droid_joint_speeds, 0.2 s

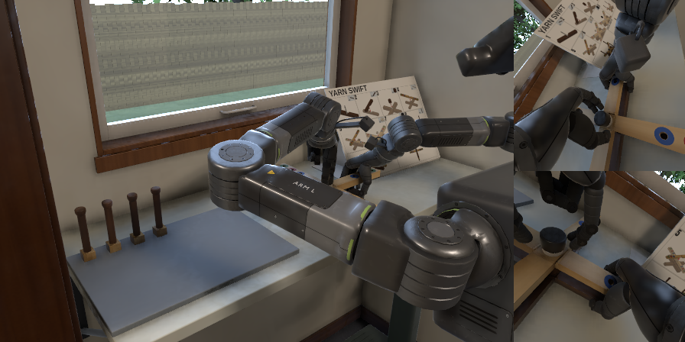R joints 99 45 -90 111 62 -65 69, 539 -118 899, -2 18 -98, 99 10 0, 30, tips 14 23 124, 20 68 125, 4 68 125, -13 68 122, -27 65 109. L joints 106 26 -84 96 83 -65 27, 528 -10 978, 0 0 -100, -70 71 1, 42, tips 15 -19 124, 23 -76 125, 6 -76 125, -10 -41 63, -22 -39 57. Torso joints 205. Base. Camera -246 672 1406, 79 -48 -37, -52 -85 -1

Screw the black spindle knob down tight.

[0.01, 0.00, 0.01, 0.00, 0.01, -0.01, 0.00, 0.84, 0.000, 0.000, 0.000, 0.000, 0.000, 0.000, 0.000, 0.000, 0.000, 0.000, 0.000, 0.000, 0.000, 0.000, 0.000, 0.14, -0.36, -0.08, 0.18, -0.83, -1.02, 2.37, 0.58, 0.000, 0.000, 0.000, 0.000, 0.000, 0.000, 0.000, 0.000, 0.000, 0.000, 0.000, 0.008, 0.003, 0.004, 0.006, -0.005, 0.000, 0.000, 0.00]
